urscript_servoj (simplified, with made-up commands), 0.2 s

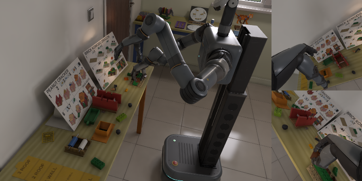R joints 28 47 -55 124 17 -73 59, 504 -69 89, 2 1 -100, 97 25 2, 23, tips 17 27 123, 25 64 124, 6 68 125, -14 42 56. L joints 51 74 -17 124 72 -98 51, 543 246 423, 0 0 -100, -100 0 0, 96, tips 17 13 122, 29 -106 123, 6 -107 125, -18 -107 121. Torso joints 656. Camera 424 1286 977, 5 -81 -59, -99 -12 7
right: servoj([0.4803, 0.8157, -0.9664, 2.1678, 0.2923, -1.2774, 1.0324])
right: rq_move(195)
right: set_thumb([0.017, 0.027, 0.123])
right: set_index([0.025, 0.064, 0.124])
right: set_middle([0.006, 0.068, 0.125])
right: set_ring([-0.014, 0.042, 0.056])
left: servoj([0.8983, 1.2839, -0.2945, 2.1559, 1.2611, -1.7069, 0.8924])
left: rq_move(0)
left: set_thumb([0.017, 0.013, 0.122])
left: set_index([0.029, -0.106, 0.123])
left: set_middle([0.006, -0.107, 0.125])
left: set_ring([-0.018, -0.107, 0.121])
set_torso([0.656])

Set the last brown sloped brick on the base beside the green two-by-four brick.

right: servoj([0.4671, 0.9328, -0.9122, 2.2273, 0.4369, -1.1498, 0.8718])
right: rq_move(234)
right: set_thumb([0.019, 0.053, 0.114])
right: set_index([0.024, 0.053, 0.120])
right: set_middle([0.006, 0.053, 0.119])
right: set_ring([-0.013, 0.042, 0.057])
left: servoj([0.8991, 1.2837, -0.2952, 2.1561, 1.2608, -1.7075, 0.8928])
